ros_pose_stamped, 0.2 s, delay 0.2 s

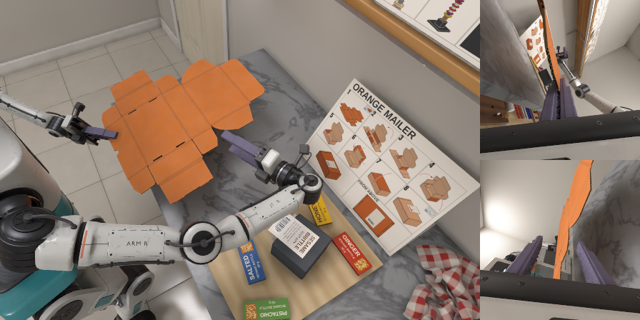R 544 -268 976, -4 99 -9, 27 -8 -96, 71. L 360 74 891, 37 -91 21, -32 9 94, 3. Base. Camera 148 -666 1694, 42 39 -82, 67 -74 0
right_pose: {position: {x: 0.5443, y: -0.2677, z: 0.9764}, orientation: {x: -0.730, y: -0.114, z: -0.075, w: 0.670}}
right_gripper: {position: 0.0705}
left_pose: {position: {x: 0.3598, y: 0.0741, z: 0.8908}, orientation: {x: 0.627, y: 0.039, z: 0.246, w: 0.738}}
left_gripper: {position: 0.0027}
base: {forward: 0.0000, left: 0.0000, turn_left: 0.000}

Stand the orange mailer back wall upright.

right_pose: {position: {x: 0.5435, y: -0.2594, z: 0.9756}, orientation: {x: -0.730, y: -0.114, z: -0.075, w: 0.670}}
left_pose: {position: {x: 0.3599, y: 0.0737, z: 0.8932}, orientation: {x: 0.622, y: 0.034, z: 0.251, w: 0.741}}
left_gripper: {position: 0.0000}
base: {forward: 0.0000, left: -0.0001, turn_left: -0.001}
